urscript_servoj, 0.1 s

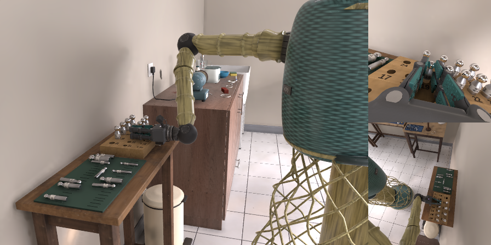R joints 93 43 38 121 -15 101 134, 727 -295 70, 94 -33 -5, -33 -94 0, 18. Torso joints 694. Camera 631 941 510, -9 -95 -31, -100 9 0
servoj([1.6308, 0.7560, 0.6679, 2.1144, -0.2618, 1.7555, 2.3388])
rq_move(214)
set_torso([0.694])

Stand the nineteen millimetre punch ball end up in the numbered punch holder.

rq_move(180)
